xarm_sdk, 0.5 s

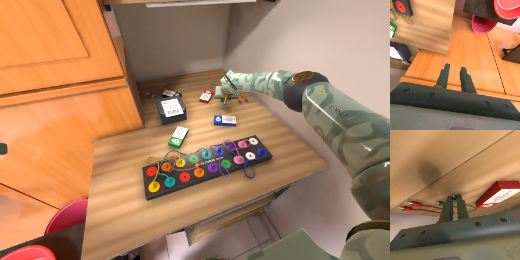R 753 -404 16, 54 -24 -81, 39 92 -1, 11. L 452 274 266, 50 0 -87, 0 100 0, 26. Base. Head -20 47. Camera 178 -27 485, 64 -24 -73, -34 -94 0
right.set_servo_cartesian([753.1, -404.1, 15.7, -179.3, 35.9, 157.5])
right.set_gripper_position(83)
left.set_servo_cartesian([451.6, 273.8, 266.0, 179.7, 29.8, 179.7])
left.set_gripper_position(198)
base.move(0.0, 0.0, 0.0)
head.move(-20.1, 46.8)

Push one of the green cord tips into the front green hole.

right.set_servo_cartesian([740.9, -392.8, 58.1, -183.8, 33.5, 150.9])
right.set_gripper_position(0)
left.set_servo_cartesian([451.9, 273.5, 266.0, 179.7, 29.8, 179.7])
base.move(0.0, -0.1, 0.0)
